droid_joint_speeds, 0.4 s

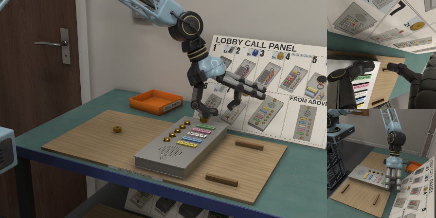R joints -13 57 -51 92 32 33 36, 779 -356 80, 10 -44 -89, 20 -87 45, 30, tips 0 -29 159, 30 124 157, 0 24 160, -30 124 157. Torso joints 530. Camera -433 -746 557, 84 41 -35, 44 -90 1

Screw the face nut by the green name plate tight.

[-0.06, -0.06, 0.00, 0.13, 0.00, -0.07, -0.01, 0.81, 0.000, 0.003, 0.000, 0.000, 0.000, 0.000, 0.000, 0.000, 0.000, 0.000, 0.000, 0.000, 0.000]
